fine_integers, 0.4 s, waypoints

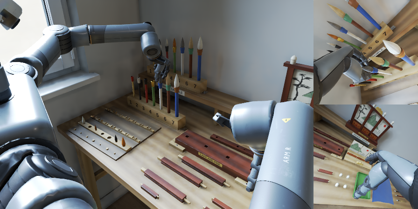R 539 -279 262, 0 0 -100, 100 0 0, 96, tips 17 -13 122, 29 106 123, 6 107 125, -18 107 121. L 657 428 227, -11 26 -96, -90 -43 -2, 22, tips 17 -27 123, 25 -66 124, 6 -66 124, -13 -40 66. Base. Camera 113 -542 711, 41 77 -49, 87 -49 -5
53856,-27920,26249,-22210,-22211,5,9600,1683,-1274,12192,2906,10598,12349,560,10701,12461,-1797,10680,12108,65707,42796,22676,-25014,15747,3455,2222,1658,-2716,12336,2524,-6598,12447,560,-6578,12419,-1310,-4014,6636,0,0,0

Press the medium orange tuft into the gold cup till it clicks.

53815,-27946,26244,-22209,-22212,-2,9600,1682,-1267,12194,2905,10594,12350,560,10697,12462,-1797,10676,12109,63234,41686,28314,-25114,15667,3563,1701,1758,-3117,12336,2524,-6398,12447,560,-6378,12419,-1328,-3990,6610,4,1,1
